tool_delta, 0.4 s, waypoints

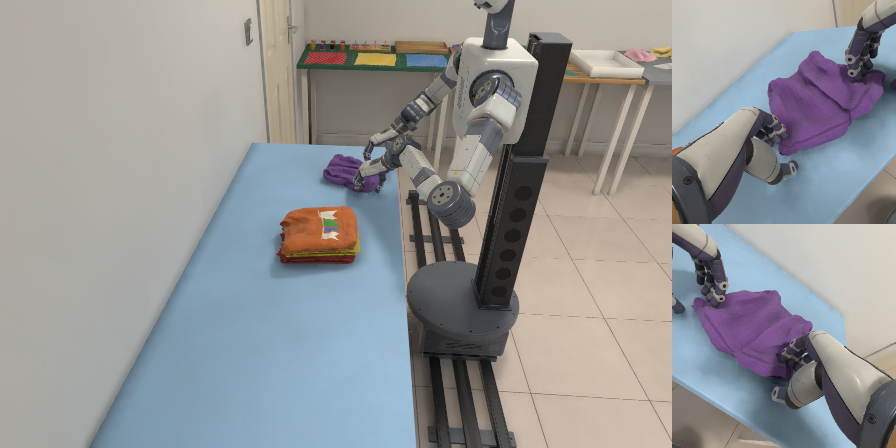R 158 797 1629, -11 98 -14, -99 -12 -4, 36, tips 15 21 124, 21 72 125, 5 72 125, -13 73 122, -28 75 109. L 121 799 1447, -3 99 16, 93 9 -37, 37, tips 15 -21 124, 21 -72 125, 4 -72 125, -12 -73 122, -28 -75 109. Base. Camera 816, 0 55 84, 100 -1 0

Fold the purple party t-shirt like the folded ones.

R500504502499501500493t500504500i500497500m500498500r500496500l500495500 L500495502501500500491t500495500i500504500m500503500r500504500l500504500
